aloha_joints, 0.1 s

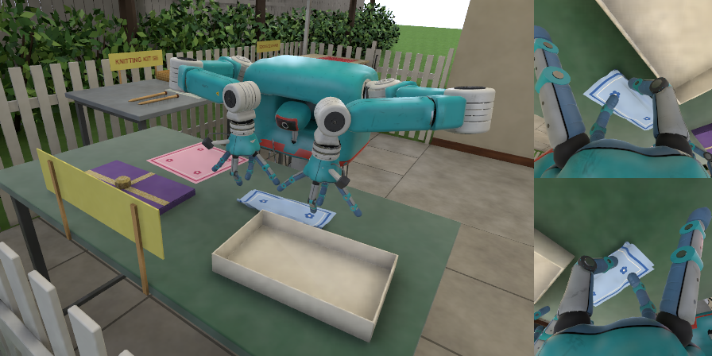R joints 101 18 -76 75 98 -86 -108, 458 53 876, -1 4 -100, -100 -10 0, 24, tips 0 -18 123, 92 0 112, 0 19 123, -96 0 108. L joints 88 70 -76 109 -80 83 63, 455 265 874, 0 -4 -100, 99 11 -1, 24, tips 0 19 123, 96 0 109, 0 -18 123, -96 0 108. Torso joints 323. Base. Camera 1113 539 1284, -76 -48 -44, -55 83 5
[1.543, 1.227, -1.332, 1.901, -1.397, 1.453, 1.104, 0.19, 0.000, 0.019, 0.123, 0.096, 0.000, 0.109, 0.000, -0.018, 0.123, -0.096, 0.000, 0.108, 1.769, 0.309, -1.323, 1.305, 1.706, -1.510, -1.889, 0.19, 0.000, -0.018, 0.123, 0.092, 0.000, 0.112, 0.000, 0.019, 0.123, -0.096, 0.000, 0.108, 0.323, 0.000, 0.000, 0.000]

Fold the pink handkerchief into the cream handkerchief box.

[1.543, 1.225, -1.332, 1.901, -1.398, 1.454, 1.104, 0.19, 0.000, 0.020, 0.123, 0.096, 0.000, 0.108, 0.000, -0.018, 0.123, -0.096, 0.000, 0.108, 1.768, 0.310, -1.323, 1.307, 1.705, -1.509, -1.889, 0.19, 0.000, -0.019, 0.123, 0.096, 0.000, 0.108, 0.000, 0.019, 0.123, -0.096, 0.000, 0.109, 0.323, 0.000, 0.000, -0.005]
